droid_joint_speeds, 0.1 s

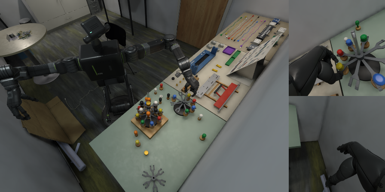R joints 116 89 -68 115 -86 90 -140, 398 -399 280, 3 20 -98, 99 -15 0, 96, tips 15 -12 123, 21 106 124, 4 106 125, -13 107 122, -28 104 102. L joints 99 108 -88 111 70 -58 49, 387 576 101, 13 -11 -98, -79 -61 -4, 18, tips 15 -24 124, 15 -71 125, 7 -43 70, -10 -41 60, -21 -40 55. Torso joints 200. Base. Camera 939 181 913, -60 7 -80, 20 98 -6

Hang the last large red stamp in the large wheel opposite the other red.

[0.00, 0.00, 0.00, 0.00, 0.00, -0.01, 0.00, 0.00, 0.000, 0.000, 0.000, 0.000, 0.000, 0.000, 0.000, 0.000, 0.000, 0.000, 0.000, 0.000, 0.000, 0.000, 0.000, 0.29, 0.07, 0.06, 0.00, 0.35, -0.28, -0.37, 0.80, 0.000, 0.000, 0.000, 0.000, 0.000, 0.000, 0.000, 0.000, 0.000, 0.000, 0.000, 0.000, 0.005, 0.007, 0.013, 0.002, 0.000, 0.000, 0.00]
